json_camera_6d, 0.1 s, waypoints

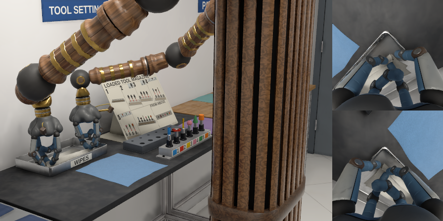R -324 149 1921, 9 98 19, -55 20 -81, 0, tips 0 -39 179, 8 -1 176, 0 -26 113, -9 1 176. L -448 196 1766, 9 98 18, -55 20 -81, 0, tips 0 40 179, 10 -1 177, 0 26 113, -10 0 177. Base. Camera 648, 0 -97 -24
{"right": {"position": [-0.324, 0.149, 1.921], "rotation": [0.832, 0.027, -0.555, -0.548, 0.205, -0.811], "gripper": 0.000, "thumb": [0.000, -0.039, 0.179], "index": [0.008, -0.001, 0.176], "middle": [0.000, -0.026, 0.113], "ring": [-0.009, 0.001, 0.176]}, "left": {"position": [-0.448, 0.196, 1.766], "rotation": [0.833, 0.027, -0.553, -0.546, 0.203, -0.813], "gripper": 0.000, "thumb": [0.000, 0.040, 0.179], "index": [0.010, -0.001, 0.177], "middle": [0.000, 0.026, 0.113], "ring": [-0.010, 0.000, 0.177]}, "base": [0.000, 0.000, 0.000]}

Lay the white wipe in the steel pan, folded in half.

{"right": {"position": [-0.325, 0.149, 1.921], "rotation": [0.833, 0.042, -0.552, -0.548, 0.204, -0.811], "gripper": 0.000, "thumb": [0.000, -0.039, 0.179], "index": [0.001, 0.000, 0.173], "middle": [0.000, -0.026, 0.113], "ring": [-0.001, 0.000, 0.172]}, "left": {"position": [-0.448, 0.196, 1.766], "rotation": [0.834, 0.041, -0.550, -0.546, 0.205, -0.812], "gripper": 0.000, "thumb": [0.000, 0.040, 0.179], "index": [0.002, 0.000, 0.172], "middle": [0.000, 0.026, 0.113], "ring": [-0.001, 0.000, 0.172]}, "base": [0.000, 0.000, 0.001]}
